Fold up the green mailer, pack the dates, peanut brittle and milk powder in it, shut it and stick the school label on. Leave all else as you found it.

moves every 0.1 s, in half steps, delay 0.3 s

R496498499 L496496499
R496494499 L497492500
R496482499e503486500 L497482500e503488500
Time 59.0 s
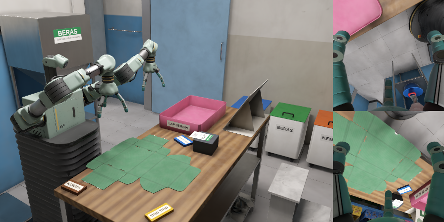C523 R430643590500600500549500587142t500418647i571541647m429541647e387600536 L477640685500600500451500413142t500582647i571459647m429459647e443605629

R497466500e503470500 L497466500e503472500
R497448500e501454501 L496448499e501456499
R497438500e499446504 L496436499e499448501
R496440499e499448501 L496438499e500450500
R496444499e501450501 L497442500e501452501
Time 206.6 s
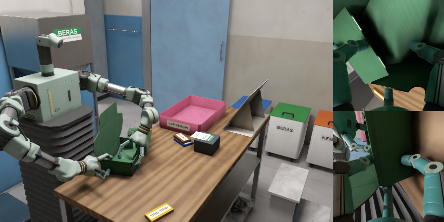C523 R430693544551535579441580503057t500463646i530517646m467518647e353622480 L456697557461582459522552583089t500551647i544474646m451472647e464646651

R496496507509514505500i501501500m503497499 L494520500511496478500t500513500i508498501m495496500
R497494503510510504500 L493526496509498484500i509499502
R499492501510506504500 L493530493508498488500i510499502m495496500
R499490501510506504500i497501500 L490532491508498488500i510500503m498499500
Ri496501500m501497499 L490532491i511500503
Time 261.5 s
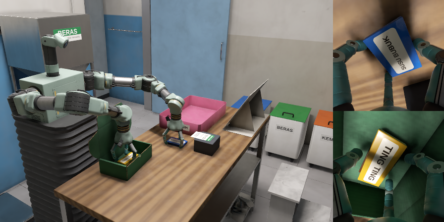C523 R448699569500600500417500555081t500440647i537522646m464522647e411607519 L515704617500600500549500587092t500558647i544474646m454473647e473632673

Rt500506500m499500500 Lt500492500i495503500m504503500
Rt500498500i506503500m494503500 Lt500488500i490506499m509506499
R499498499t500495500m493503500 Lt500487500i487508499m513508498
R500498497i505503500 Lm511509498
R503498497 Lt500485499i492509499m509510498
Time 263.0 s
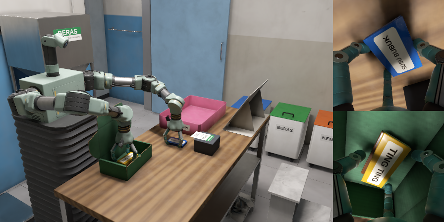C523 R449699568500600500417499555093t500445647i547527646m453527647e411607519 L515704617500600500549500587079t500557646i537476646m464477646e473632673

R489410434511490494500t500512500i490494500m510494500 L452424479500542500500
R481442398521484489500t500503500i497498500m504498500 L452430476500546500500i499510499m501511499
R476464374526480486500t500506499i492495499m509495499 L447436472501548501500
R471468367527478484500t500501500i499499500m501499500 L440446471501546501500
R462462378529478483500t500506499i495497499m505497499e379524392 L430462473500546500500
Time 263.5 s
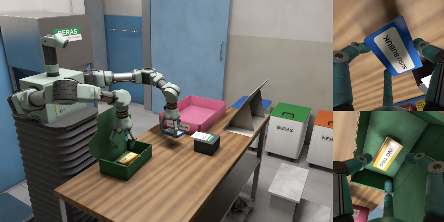C523 R450677562502600502416500554069t500458647i536521646m463521647e402593513 L509687615500600499562500579080t500557646i537477646m464477646e473622676

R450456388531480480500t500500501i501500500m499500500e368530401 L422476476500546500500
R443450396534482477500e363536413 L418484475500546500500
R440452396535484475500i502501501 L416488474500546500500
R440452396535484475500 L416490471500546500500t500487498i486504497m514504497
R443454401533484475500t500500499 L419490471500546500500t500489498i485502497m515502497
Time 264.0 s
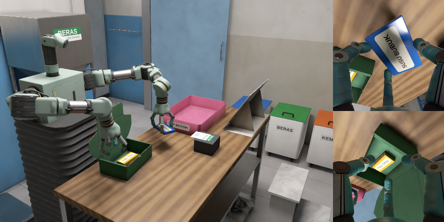C523 R442668533514595528408502538057t500463647i531518646m468518646e376597487 L494677608500600500588500548078t500555646i537479646m464479646e472614676

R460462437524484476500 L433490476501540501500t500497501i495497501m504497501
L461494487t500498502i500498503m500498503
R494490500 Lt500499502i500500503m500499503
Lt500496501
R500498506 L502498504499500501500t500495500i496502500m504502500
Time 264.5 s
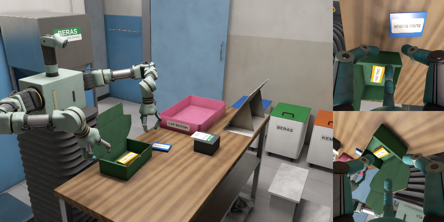C523 R431658513526581552405512529060t500462646i533519647m467518646e347607474 L477675602501600500599499516047t500536645i526485645m475486645e473612673

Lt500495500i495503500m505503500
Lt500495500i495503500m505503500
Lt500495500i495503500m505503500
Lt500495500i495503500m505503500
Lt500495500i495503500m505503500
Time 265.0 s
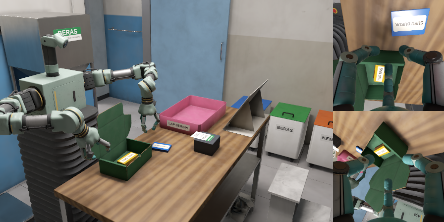C523 R431657514526581553405513528060t500462646i533519647m467518646e345608473 L476675602500600500599500514038t500530647i523487647m479488647e473612672

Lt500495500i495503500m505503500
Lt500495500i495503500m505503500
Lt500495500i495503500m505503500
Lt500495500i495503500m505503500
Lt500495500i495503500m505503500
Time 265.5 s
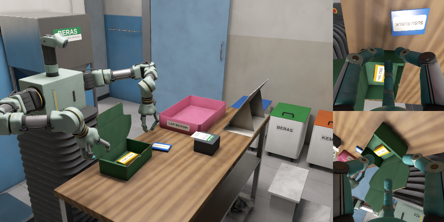C523 R431657513526581553405513528060t500462646i533519647m467518646e345608473 L476675602500600500599500514021t500522647i515491647m486492647e473612672

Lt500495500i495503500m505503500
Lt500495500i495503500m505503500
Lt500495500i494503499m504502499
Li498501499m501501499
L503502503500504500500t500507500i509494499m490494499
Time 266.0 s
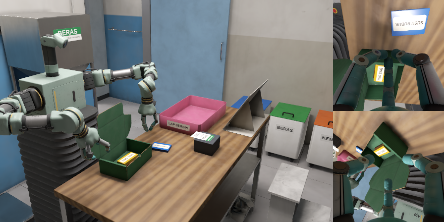C523 R431657513526581553405513528060t500462646i533519647m467518646e345608473 L476675602500600500599500514005t500514647i508495647m493496647e473612672

L514510505500510500500t500515500i517490499m483489499
L524518506500516500500t500524500i523487500m477486500
L529520507500518500500t500525500i524486500m476486500
L529522507500518500500t500527500i524486500m476486500
L527522506500518500500t500522500i520488500m480488500
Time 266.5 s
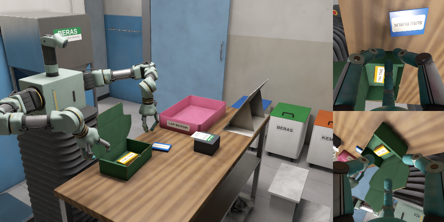C523 R431657513526581553405513528060t500462646i533519647m467518646e345608473 L478676602500600500599500510025t500522647i517490647m483490646e473612672

L527520506499518499500
L527520506499518499500
L527520506499518499500
L527520506500518500500
L527520506500518500500
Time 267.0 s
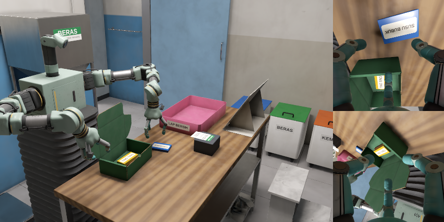C523 R431658513526581553405513528060t500462646i533519647m467518646e345608473 L485681603500600500600500496094t500556647i547473647m453473647e473615672

L527520506501518499500
L527520506501518499500
L527520506499518499500
L527520506499518499500
L527520506499518499500
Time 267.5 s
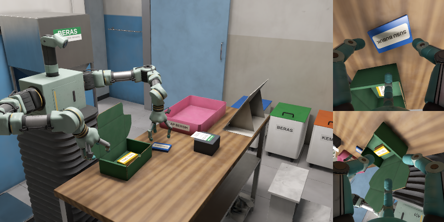C523 R431657513526581553405513528060t500462646i533519647m467518646e345608473 L491686604500600500598500482096t500556647i548472647m452472647e473617671

L520514505500514500500
L510508504500508500500
hold
hold
hold
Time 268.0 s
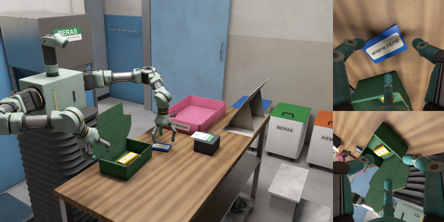C523 R431657513526581553405513528060t500462646i533519647m467518646e345608473 L498691605500600500595500469096t500556647i548472647m452472647e474619670

hold
hold
L499496504
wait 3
L496530502
L496558502
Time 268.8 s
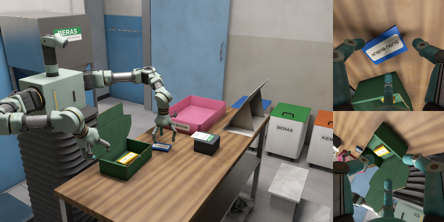C523 R431657513526581553405513528060t500462646i533519647m467518646e345608473 L498691605500600500595500469096t500556647i548472647m452472647e474619671

L496574502
L499560501
L499536501
hold
hold
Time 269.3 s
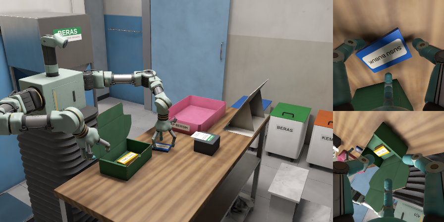C523 R431658513526581553405513528060t500462646i533519647m467518646e345608473 L497701605500600500595500469096t500556647i548472647m452472647e474624670

Lt500495500i497502500m503502500
Li496502500m504502500
Li496502500m504502500
Lt500497500i496502500m504503500
Li496502500m504503500
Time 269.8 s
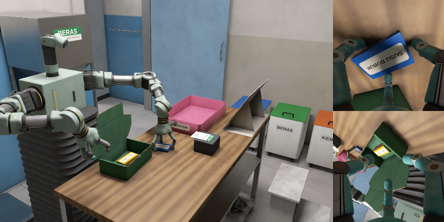C523 R431657513526581553405513528060t500462646i533519647m467518646e345608473 L497704605500600500595500469092t500554647i547473647m453473647e474627669

Lt500496500i496502500m504503500
Lt500496500i496503500m504502500
Lt500495500i500500499m500500499
Lt500500499m501500500
Lt500495499i492504499m508504499
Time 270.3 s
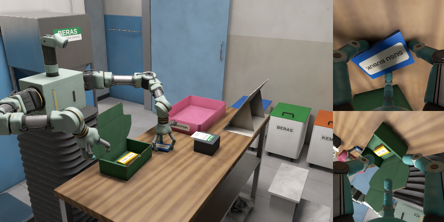C523 R431657513526581553405513528060t500462646i533519647m467518646e345608473 L497704605500600500595500469081t500549647i542476647m458476647e474627669

Lt500490498i486508498m515508498
Lt500486498i481511497m519510496
hold
Lt500491498i481508496
Li481505496m519506496
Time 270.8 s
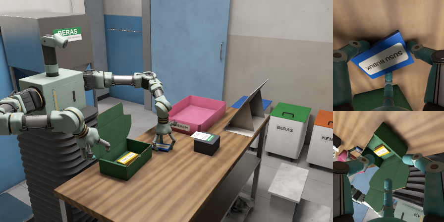C523 R431657513526581553405513528060t500462646i533519647m467518646e345608473 L497704605500600500595500469075t500544646i541478646m460478647e474627669

Lt500495499i480505496
Li480504496m519505496
hold
R497496503500498497500 L499494501i480504496m520504496
R491488510505494486500 L499472501i480503496
R484480518510488474500 L497446500500496500500m520503496
R477474523512484465500 L493416499500484500500t500496499i480503496m519503496
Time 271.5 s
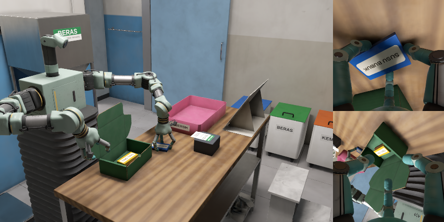C523 R431657513526581553405513528060t500462646i533519647m467518646e345608473 L497704605500600500595500469070t500539646i540480646m460480646e474627669

R477472525512482462500 L487400499500472500500i480503496
R477474525512480462500 L484394497500462500500
R480474525513480464500 L480404495500460500500t500497499i480503496m520503496
R480472525515480462500 L465434482500458500500
R480472525515482462500 L449466470500456500500t500498500m520502497
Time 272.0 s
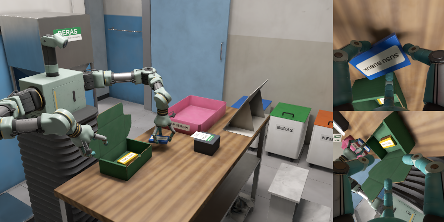C523 R428653518537570561407532519060t500462646i533519647m467518646e337613472 L496689605500600500598500479070t500538645i540479646m460479646e474620671

R479470527515482462500 L437488460500454500500i480503496
R477470525513482464500 L432496459500454500500
R477470525513482464500 L432496459500454500500m521503496
R479470527513482461500 L431494457499454501500t500499500i480502496
R478470528513480461500 L432494459499454501500m521502496
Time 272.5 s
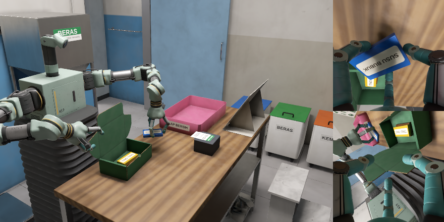C523 R424647523544551574418556511060t500462646i533519647m467518646e328619471 L487679599501600500599499514070t500538646i540478646m460479646e474614669

R478470528513480461500 L432496456500454503500
R478468528513480464500 L436500451501454501500
R479470527512482465500 L440504444500454500500m521502496
R486478519508488475500 L444508439500454500500
L445508438499454501500
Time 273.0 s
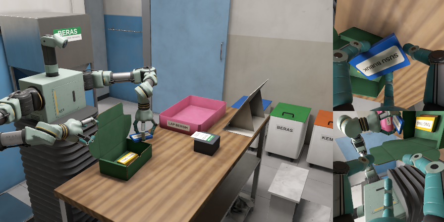C523 R419640529544529585437577506060t500462646i533519647m467518646e323625471 L472678589500600500588500548070t500538646i540478646m460478646e474616660

L444508437499454501500m521502496
L447508439497458500500
L464506460499470499500t500500499
hold
L496496499
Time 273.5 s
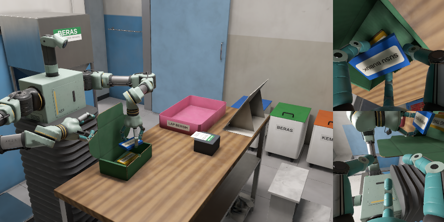C523 R417636532542519589447585506060t500462646i533519647m467518646e322628471 L459680574500600500565500576070t500538646i540478646m460478646e474621645

L499496504t500495499i483509496m517509496
hold
hold
Li483506497m517506497
R498498506 Lt500494499i483505497
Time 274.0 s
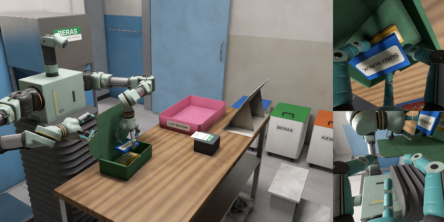C523 R417636532542519589447585506060t500462646i533519647m467518646e322628471 L456681570500600500557500582070t500538645i540480646m460479646e473623638

hold
hold
hold
R499496504 Li482505497m518505497
hold
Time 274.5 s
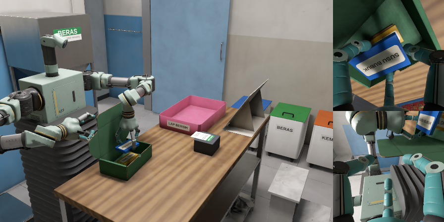C523 R417636532542519589447585507060t500462646i533519647m467518646e322628471 L456681570500600500557500582070t500539645i540480646m460480646e473623638

hold
R499498504 L500536503
L500570503
L499584504i482505497
L499564501t500496499i487504498m514504498
L497536503t500499500i495501500m505501500
Lt500501500i501500500m499500500
Lt500502500i502499500m498499500
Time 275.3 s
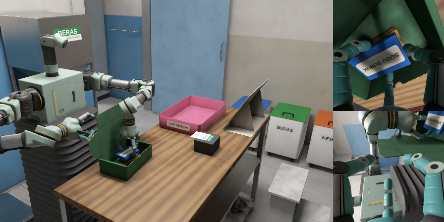C523 R417636533542519589447585507060t500462646i533519647m467518646e322628471 L456692570500600500557500582070t500538645i540480646m460479646e473629639

Lt500503500i502499500m498498500
Lt500504500i503498500m497498500
Lt500515501i509493500m491493500
Li507494500m493494500
Lt500510501i503496500m497496500
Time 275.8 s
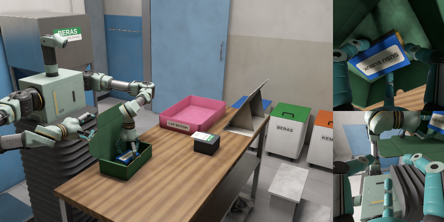C523 R417636533542519589447585507060t500462646i533519647m467518646e322628471 L456696570500600500558500582076t500541645i543478646m457478646e472633638

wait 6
L500498503
hold
hold
L501468501t500495500i495502500m504502500
L503442500499504501500
L500440494493514507500i495502500m504502500
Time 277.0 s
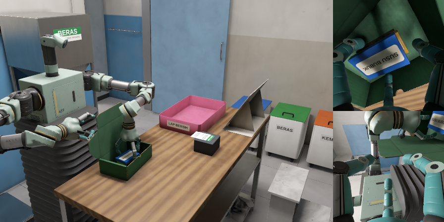C523 R417636533542519589447585507060t500462646i533519647m467518646e322628471 L456696570500600500557500582097t500556647i549472647m451472647e472633639

L493462493488526513500t500497500i496502500m504502500
L487480494486532519500t500500499i499501500m501501500
L485484492484534521500t500495500i494504500m506504500
L487484494484534521500t500498500i499501500m502501500
L488484492484536518500t500495500i494504500m506503500
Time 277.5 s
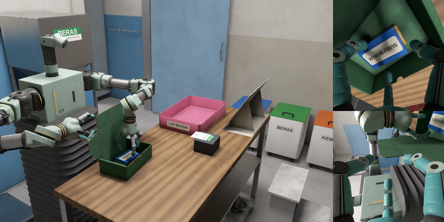C523 R417636532542519589447585507060t500462646i533519647m467518646e322628471 L456687569496600497563505577086t500551647i544475647m455474647e473628640

L488484492484536518500t500501500i501499500m500499500
R500496508 L490486494483536519500t500501500m499500500
R515496532 L491486495484534521500m498499500
R529496561501498501500e549496496 L493488496486532522500
R535498574e559498497 L493490499487530526500
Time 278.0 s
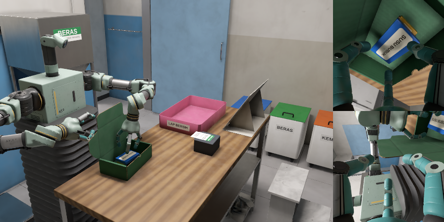C523 R417636533542519589447585507060t500462646i533519647m467518646e322628471 L452684566479597488580524555076t500547647i539478647m460477647e474631643

R532498569 L490496502489528530500
R526498561 L492498503491526532500
R522498554500502503500t500503500i496498500m503499500 L489500503491526532500
R513502536505504512500t500511500i489494500m510495500 L492500503491526532500
R508504518511506526500t500511500 L492502503492526533500
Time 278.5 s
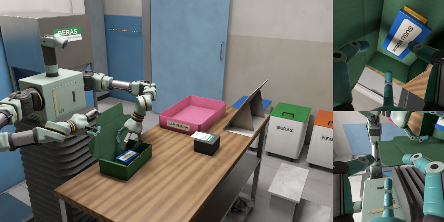C523 R422636543541519589446584507060t500462646i533519647m467518646e331627471 L450682565458590486584545531080t500548647i541476647m459476647e473634644

R502508504516508536500t500505500i496498499m504498500 L495508503493522529500
R499510501518508537500t500503499i494497498m505497499 L496514502493518523500
R499510501518508537500t500502500i497498500m502499500 L497526503496512513500
R497508503518508537500i498499500 L497534503
R497508503516508539500t500505499i494497498m506496498 L497526503
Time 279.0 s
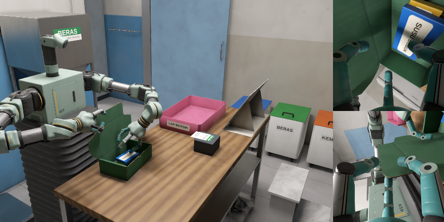C523 R426637550541519589436576513040t500472646i524514647m476514646e337627471 L448682565434575491574566511080t500548647i541476647m459476647e472638640

R499508501516508539500t500499500i499500500m500499500 L496518504500500500500
R503508500516508539500t500503499i495497499m504497499 Lt500509502
R508506497516508539500t500500501i502501501m499501501 Lt500512502
R511506497518510540500t500502500i499499500m503499500e514486499 Lt500515502
R511506497518510540500t500504499i494498498m507496497 Lt500517502
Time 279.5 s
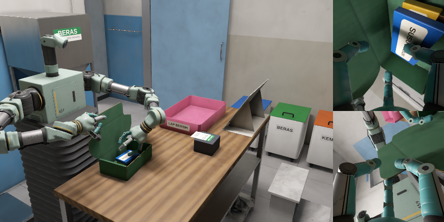C523 R426640550541519589418551527030t500476646i518511645m480511645e336626471 L448687565430571494571570506074t500539645i541476647m459476647e471641637

R511506497518510540500t500500501i503503502m500499501 Lt500518502
R510506498519508541500t500498501i504506502 Lt500519502
R511506497519508541500i505508503 Lt500521502
R510508498519508541500i505509502 Lt500522502
R510510498518510540500i505510503m501495499 Lt500523502
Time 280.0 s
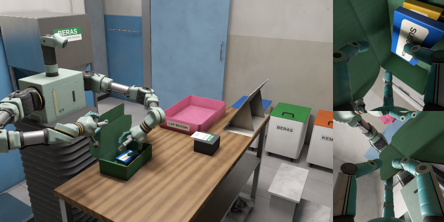C523 R428642549541519589409519538027t500479646i517506645m479513646e338624471 L448687565430571494571570506074t500540645i541476647m459476647e471641638

R508512500518510543500i506511502m502493498 Lt500524501
R510512501518510543500i506512503 Lt500525501
R510512501519508541500i507513503m504490498 Lt500525500
R510514501519510541500i508514503m504489497 Lt500526500
R509514502519510541500i508514503 Lt500527500
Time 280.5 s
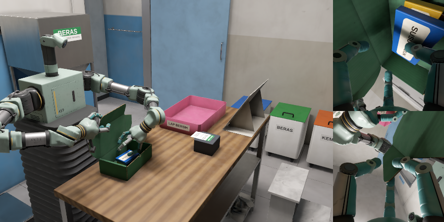C523 R430644547541519589412485544032t500476647i518507645m477519648e340622471 L448686565430571494571570506076t500542646i541476647m459476647e471641637

R506516502521510543500i509514503m505488497 Lt500527500
R506516502521510543500i509514503m505487496e510492501 Lt500528500
R506516502521510543500i508514503m505486496
R506516502519510541500m504486496 Lt500528499
R504518504519510541500m503486496 Lt500528499
